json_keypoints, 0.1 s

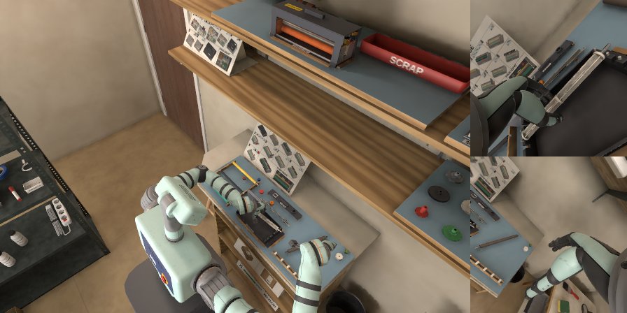R 402 -392 385, 0 0 -100, 100 0 0, 81, tips 13 -10 103, 18 89 104, 3 90 105. L 488 13 58, -1 0 -100, -100 -5 1, 33, tips 12 -17 105, 18 -61 105, 4 -65 106. Base. Camera -93 -564 1418, 40 53 -74, 78 -63 -3
{"right": {"points": [402.9, -392.2, 505.2, 352.0, -391.8, 385.4, 452.6, -391.9, 385.0], "thumb": [12.6, -10.4, 103.3], "index": [17.8, 89.0, 104.3], "middle": [3.4, 89.6, 105.3]}, "left": {"points": [488.5, 12.8, 177.5, 461.6, 11.6, 57.6, 514.1, 14.3, 57.4], "thumb": [12.4, -17.5, 105.0], "index": [17.6, -60.6, 105.3], "middle": [3.9, -64.6, 105.8]}, "base": [0.0, 0.0, 0.000]}

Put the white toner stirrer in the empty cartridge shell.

{"right": {"points": [402.8, -392.3, 505.0, 351.9, -391.9, 385.3, 452.5, -392.0, 384.8], "thumb": [12.6, -10.3, 103.3]}, "left": {"points": [488.4, 12.7, 177.5, 462.2, 11.6, 57.6, 513.2, 14.1, 57.3], "thumb": [12.4, -17.6, 105.0], "index": [17.6, -60.2, 105.4], "middle": [3.8, -61.1, 105.3]}, "base": [0.0, -0.1, 0.000]}
